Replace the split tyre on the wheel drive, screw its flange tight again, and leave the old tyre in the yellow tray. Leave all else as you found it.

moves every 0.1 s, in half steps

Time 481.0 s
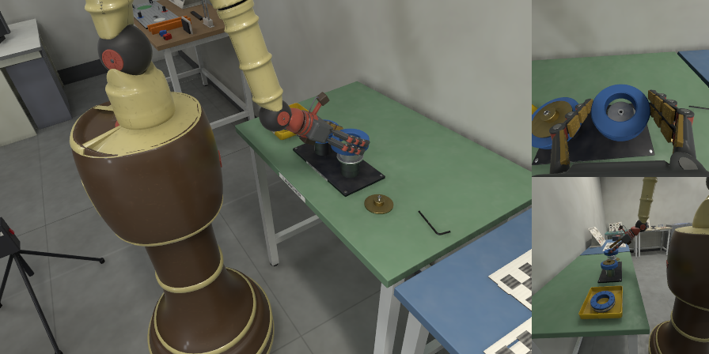C538 R543659493574557536543500410107e458521476

hold
R499496502
hold
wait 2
R498500499
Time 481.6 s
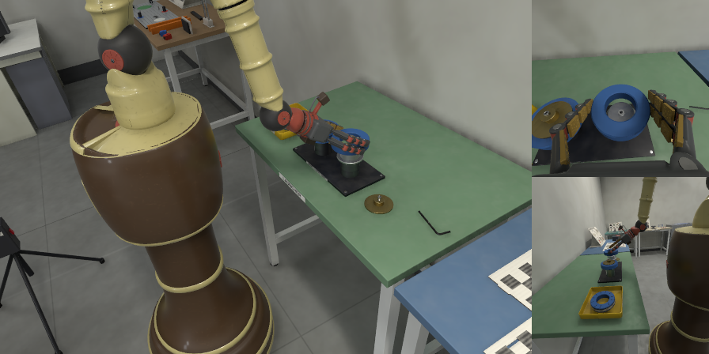C538 R543660494574557536543500410107e458521477

R498502499
R498506501
R498506501
R498508501
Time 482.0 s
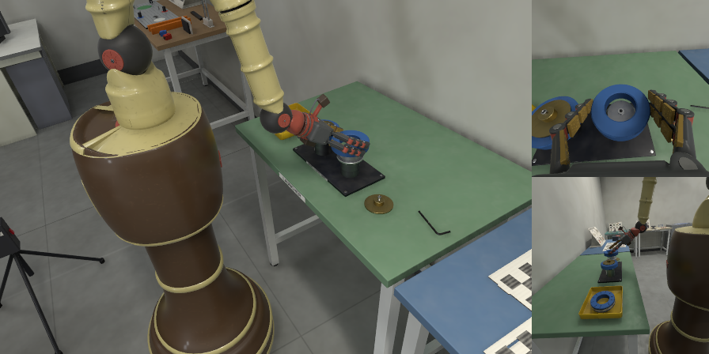C538 R543661494574557536543500410107e459523476

R498506501
R498508501
R498508501
R498508499
